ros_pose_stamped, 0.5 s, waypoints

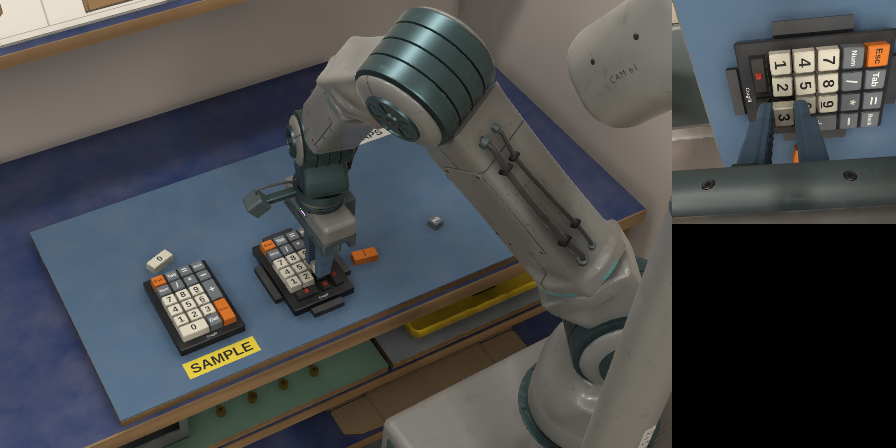R 434 147 64, 1 0 -100, 100 -4 1, 17. Camera -366 642 1104, 58 -38 -72, -52 -85 3
pose: {position: {x: 0.4345, y: 0.1475, z: 0.0637}, orientation: {x: 0.719, y: 0.695, z: 0.002, w: 0.003}}
gripper: {position: 0.0166}

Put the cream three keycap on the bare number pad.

pose: {position: {x: 0.4351, y: 0.1467, z: 0.0531}, orientation: {x: 0.719, y: 0.695, z: 0.004, w: -0.001}}
gripper: {position: 0.0266}
